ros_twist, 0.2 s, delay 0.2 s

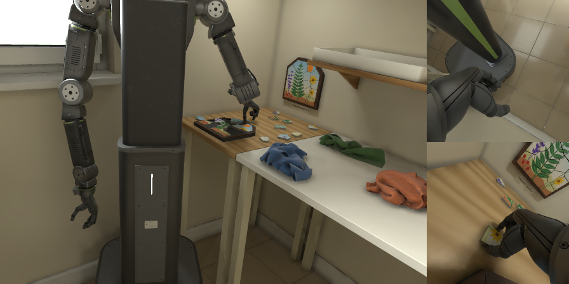R 369 -494 813, 0 0 -100, 32 -95 0, 20, tips 13 16 104, 13 61 105, 5 37 60, -9 34 53, -18 33 48. L -64 266 530, -8 60 -80, 6 80 60, 40, tips 13 -13 104, 18 -66 105, 3 -66 106, -10 -66 102, -23 -68 92. Base. Camera -1234 24 1335, 91 -19 -37, -18 -98 8

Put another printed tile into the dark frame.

right_twist: {linear: {x: -0.102, y: 0.064, z: 0.110}, angular: {x: 0.00, y: 0.00, z: 0.00}}
right_gripper: {position: 0.006}
right_thumb: {thumb_x: 0.000, thumb_y: 0.000, thumb_z: 0.000}
right_index: {index_x: 0.000, index_y: 0.000, index_z: 0.000}
right_middle: {middle_x: 0.000, middle_y: 0.000, middle_z: -0.008}
right_ring: {ring_x: 0.000, ring_y: 0.000, ring_z: 0.000}
right_little: {little_x: -0.001, little_y: 0.001, little_z: -0.005}
left_twist: {linear: {x: 0.000, y: 0.000, z: 0.000}, angular: {x: 0.00, y: 0.00, z: 0.00}}
left_gripper: {position: 0.040}
left_thumb: {thumb_x: 0.000, thumb_y: 0.000, thumb_z: 0.000}
left_index: {index_x: 0.000, index_y: 0.000, index_z: 0.000}
left_middle: {middle_x: 0.000, middle_y: 0.000, middle_z: 0.000}
left_ring: {ring_x: 0.000, ring_y: 0.000, ring_z: 0.000}
left_little: {little_x: 0.000, little_y: 0.000, little_z: 0.000}
cmd_vel: {linear: {x: 0.000, y: 0.000}, angular: {z: 0.00}}
